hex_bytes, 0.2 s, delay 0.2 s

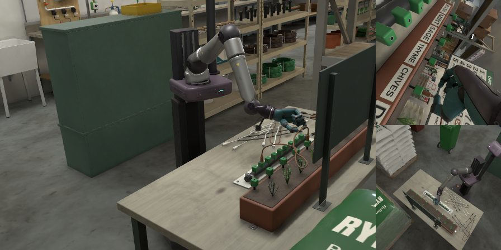R 446 675 1529, 46 30 -84, 88 -2 47, 9, tips 17 30 106, 18 64 108, 7 43 74, -10 41 64, -22 39 58. Base. Camera 845, -2 38 93, 100 6 0

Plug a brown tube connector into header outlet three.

7ED7FC7F3800800800E8C80080080080080080080080080080080080080780080E800800800
